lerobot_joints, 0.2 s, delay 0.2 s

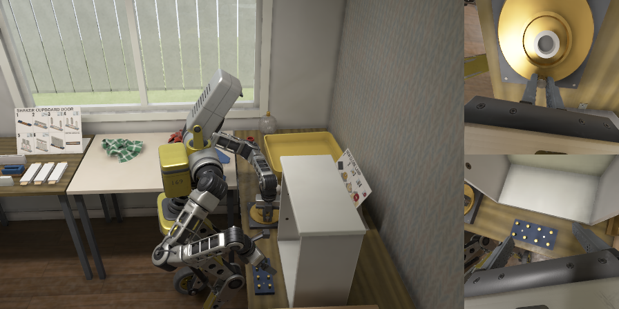R joints -50 23 81 138 -91 92 -31, 187 -437 162, 55 15 -82, 26 -97 0, 110. L joints 63 -5 -86 91 -117 96 164, 315 -112 45, 0 0 -100, 95 -32 0, 17. Torso joints 348. Base. Camera -136 -1310 1231, 20 81 -55, 97 -24 -1
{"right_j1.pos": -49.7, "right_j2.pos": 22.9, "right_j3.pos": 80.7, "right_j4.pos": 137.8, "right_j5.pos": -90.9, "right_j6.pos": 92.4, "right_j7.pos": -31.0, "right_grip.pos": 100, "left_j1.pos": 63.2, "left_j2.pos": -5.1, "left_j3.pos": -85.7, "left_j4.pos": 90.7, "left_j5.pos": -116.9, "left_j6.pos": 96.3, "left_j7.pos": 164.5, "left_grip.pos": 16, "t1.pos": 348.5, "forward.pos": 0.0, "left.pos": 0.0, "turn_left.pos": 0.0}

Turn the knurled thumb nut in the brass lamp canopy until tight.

{"right_j1.pos": -49.7, "right_j2.pos": 22.9, "right_j3.pos": 80.7, "right_j4.pos": 137.8, "right_j5.pos": -90.9, "right_j6.pos": 92.4, "right_j7.pos": -31.0, "right_grip.pos": 100, "left_j1.pos": 64.0, "left_j2.pos": -5.0, "left_j3.pos": -86.5, "left_j4.pos": 90.7, "left_j5.pos": -116.0, "left_j6.pos": 95.5, "left_j7.pos": 158.1, "left_grip.pos": 8, "t1.pos": 348.5, "forward.pos": -0.2, "left.pos": 0.0, "turn_left.pos": 0.0}
